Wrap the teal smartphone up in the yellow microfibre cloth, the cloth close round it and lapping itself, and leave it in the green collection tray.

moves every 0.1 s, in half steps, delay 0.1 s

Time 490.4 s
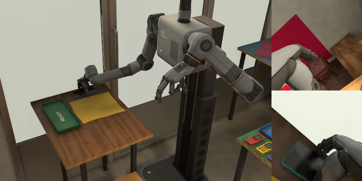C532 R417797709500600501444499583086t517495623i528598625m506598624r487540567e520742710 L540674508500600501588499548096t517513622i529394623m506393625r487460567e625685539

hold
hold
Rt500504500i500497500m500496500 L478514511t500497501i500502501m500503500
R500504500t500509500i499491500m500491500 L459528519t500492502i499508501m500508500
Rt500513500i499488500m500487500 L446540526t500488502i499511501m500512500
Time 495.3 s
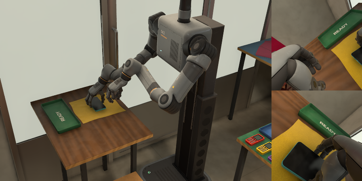C532 R443794668500600500413500451068t517504624i527588625m506589624r487542557e532733738 L476763634500600500587500549026t517475623i525431624m506432625r487460566e547725570

R505510497
hold
hold
R500500500t501517499r500501499
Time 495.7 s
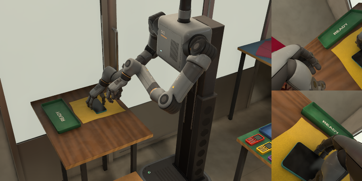C532 R444796668500600500413500450068t517504624i527588625m506589624r487542557e533734737 L476763634500600500587500549026t517475623i525431624m506432625r487460566e546725570

Rt501514500i500494500m500495500r500501500
Rt500504500i500501500m500501500r500499505
Rt500496500i501506500m500506500r500497507
Rt500493500i501507500m500507500r500499506
Rt500493500m500506500r500499505
Rm500503500r500500504
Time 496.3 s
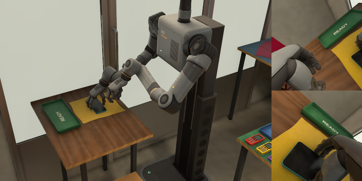C532 R444796668500600500413500451076t516501624i528594625m506594624r487540563e533734737 L476763634500600500587500549026t517475623i525431624m506432625r487460566e546725570

Rt500499500
hold
R500496500
R500490500
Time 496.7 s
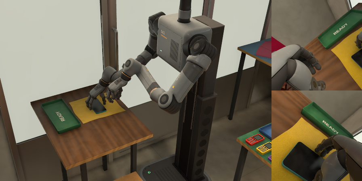C532 R444796667500600500413500451083t516497624i528596625m506596624r487540567e533734737 L476763634500600500587500549026t517475623i525431624m506432625r487460566e546725570

R500482500
R500474500
R500474500
R500478500
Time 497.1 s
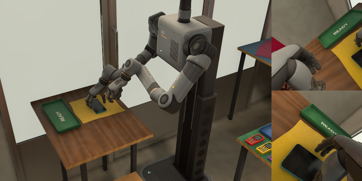C532 R444793667500600500413500450083t516497624i528596625m506597624r487540567e533733738 L476763634500600500587500549026t517475623i525431624m506432625r487460566e546725570

R500484500
hold
hold
R507500523i500499500m500499500 L502518517
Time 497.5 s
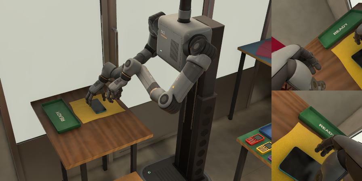C532 R444789668500600500413500451083t516497624i528596625m506597624r487540567e532733739 L476763634500600500587500549026t517475623i525431624m506432625r487460566e546725570

R514500550t500506500i499493500m500493500e520474539 L505536535
R521500570t500511500i499488500m500488500 L508550547
R523500580499500502500t500511500i499488500m500488500 L511558557
R525502587t500510500i499489500m500488500 L510564562499500502500e493514548
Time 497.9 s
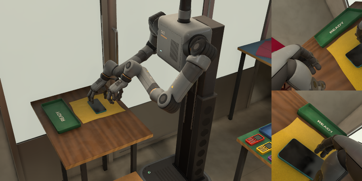C532 R446789676500600500413500450071t517502624i527589625m506590624r487540567e536728745 L477770640500600500587500549026t517475623i525431624m506432625r487460566e546727575

R525500587t500510500i499488500m500488500 L509564559e493512551
R523500577t500509500i499488500m500488500 L507558552500500503500e498510547
R519500566499500502500t500509500i499493500m500490500 L508550545e501510544
R516502554t500509500i499494500m500495500 L507540536e500508536
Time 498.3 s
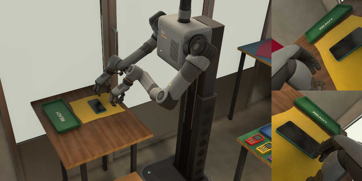C532 R452789694499600499413499450044t517515624i526574625m506575624r487540567e545718756 L478783653499600499587501549026t517475623i525431624m506432625r487460566e545729586

R513500538t500500499i500498500m500499500 L506530528e499506527
R507498521t501505499i500494499m500496499r500500498 L503516515500498500500
R502500507t500504500i500499500m500499500r500499500 L500504503
Rt500504500i500498500m500499500r500500499
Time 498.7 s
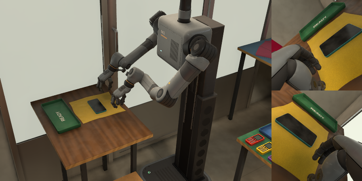C532 R454790703498600499413498450032t517520623i526569625m506570624r487540567e548712760 L480790659499600499587502550026t517475623i525431624m506432625r487460566e545731592

Rt500509498i500496499m500496499r500500498
R501502498t500501500i500501500m500500501r500500501 L502502501
R508518503r500500501 L510516510e492494504
R513534506m500502501 L513530518e488490508
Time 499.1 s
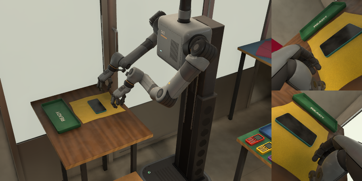C532 R454790703498600499413498450021t517528622i525565624m506566624r487540565e548712760 L480790659499600499587502550026t517475623i525431624m506432625r487460566e545731592

R510538503 L510536513e493494509
R504530501 L505532504
R501516498 L500518500
Rm500501500 L500506500
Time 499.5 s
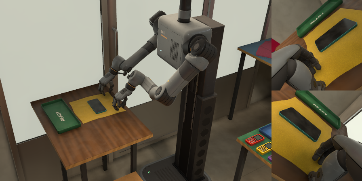C532 R456797704498600499413498450026t517525623i525568625m506568625r487540566e550714757 L482797661499600499587502550026t517475623i525431624m506432625r487460566e543730594

hold
R502506501
hold
L500504500
L500506500
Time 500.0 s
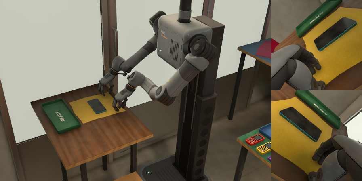C532 R456797704498600499413498450027t516525623i525568625m506568624r487540566e549715757 L482798661499600499587502550026t517475623i525431624m506432625r487460566e543730595

Rm500502500
hold
hold
Rt501500501m500501501 L498504499
L498508499
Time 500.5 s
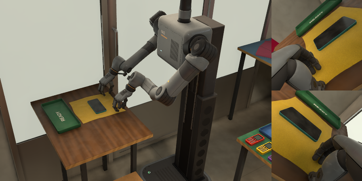C532 R456797704498600499413498450027t516525623i525569625m506569624r487540566e549715757 L482798661499600499587502550026t517475623i525431624m506432625r487460566e544730595

Rm500500501
Lm500499500
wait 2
R498508499t501507500i500495500m500494500 L497506498t500496500i500504500m500504500
R496508499 L494506498
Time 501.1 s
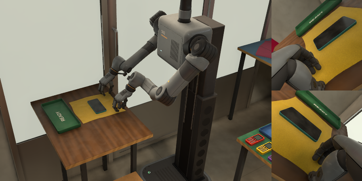C532 R456797704498600499413498450027t516525624i525568625m506569625r487540566e549715757 L482798661499600499587502550026t517475623i525431624m506432624r487460566e544730595

R496508499500500500500i500495500m500494500 L492508497i500504500m500505500
R494508498t501510499i500495500m500494500 L492508497t500495500i500504500m500505500
R492508497t500510499i500495500m500494500 L492508494i500504500m500505500
R491508495t500509499i499495500m500494500 L491508493t501494500i500505500m500505500
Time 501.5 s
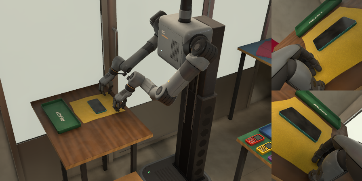C532 R455796703498600499413498450016t516529625i525562625m506561625r487540566e549715757 L481798661499600499587501550020t516474624i525437625m506438625r487460566e543730595

R492508497t500509499i499494500m500494499 L491508493t501493500i500505500m500505500
R492508497t501508499i499494500m500494499 L492508494i500505500m500505500
R491508498t501509499i499494500m500494500 L492508494t501492499i500505500m500505500
R491508498t501508499i499494500m500495500 L491508493t501491499i500505500m500505500
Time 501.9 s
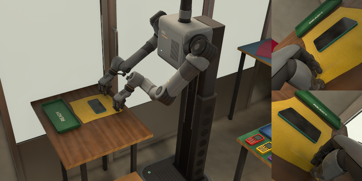C532 R454797703498600499413498450002t516536624i524555625m506554624r487540566e548716757 L480798661499600500587501550011t516470624i524443625m506443625r487460566e543730595

Rt501508499i499494499m500495500 Lt501492499i500505500m500505500
Rt501509499i500494499m500496500 Lt501493500i499505500m500505500
Rt501511498i500496499m500497499 Lt500492499i499506499m500505499
Rt502520493i499490496m500492495r500500498 Lt500495498i500503499m500502499
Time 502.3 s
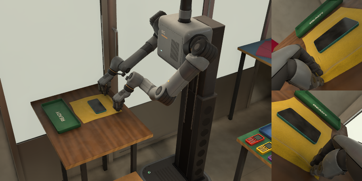C532 R454796702498600499413498450000t516537625i524551625m506550626r487540566e547716757 L479798660499600499587502550001t516466625i524447625m506449625r487460566e543730595

Rt504531488i499485494m500487493r500500497 Lt501485495i499507497m500505497r500500499
Rt505534486i499483493m500485492 Lt503475491i499511496m500509495r500500497
Rt505533486r500500497 Lt504469487i499514494m500512493
Rr500500497 Lm500511494r500500497
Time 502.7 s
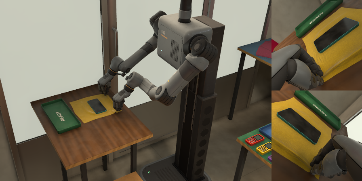C532 R454796702498600499413498450000t515538625i524550625m506549625r487540564e547716757 L479798660498600499587502550000t516464624i524450625m506452623r487460565e543730595

Lr500500497
Rr500500497 Lr500500497
R499502502 L498502496r500500497
R499496502r500501497 L498496496r500500497
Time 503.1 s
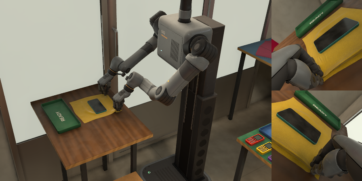C532 R454796702498600499413498450000t515538625i524549625m506549625r487540560e547716757 L479798660498600499587502550000t516464624i524450625m506453623r487460561e543730595

R494488501 L497488495
R493478499r500501498 L495480496r500499498
R492474497r500501499 L494476495
R492476497r500501499 L493476492r500499499
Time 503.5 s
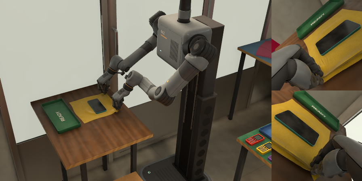C532 R453793702498600499413498450000t515538625i524549624m506549625r487541557e547715757 L478795660499600499587502550000t516464624i524450625m506452623r487459558e543729594

R494484498r500501499 L495486493r500499499
Rr500501499 L497496498r500499499
R499500502 Lr500499499
hold
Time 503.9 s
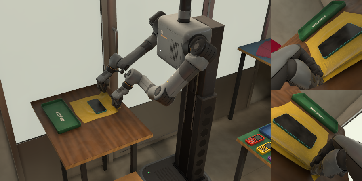C532 R452791701498600499413498450000t515538625i524549624m506549625r486543556e546714758 L477792659499600499587502550000t516464624i524450625m506452623r487458557e542729593

hold
R500500500
L503502500
R509502507 L512504504
R522504515 L524506512e503502500
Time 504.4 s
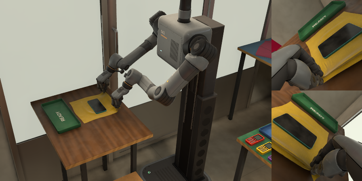C532 R452791701498600499413498450000t515538625i524549624m506549625r486543556e546714758 L477792659499600499587502550000t516464624i524450625m506452623r486457557e542729593

R531506519 L532506518
R533506519 L535506517
R531504519 L532506515
R524504514 L524504512
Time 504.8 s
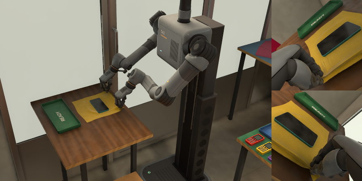C532 R457792704498600499413498450000t515538625i524549624m506549625r486543556e551712759 L483794662499600499587502550000t516464624i524450625m506452623r486457557e543730594

R505496504 L506496502
R483484492 L485482490
R465472483 L467470481
R457466476 L456466475
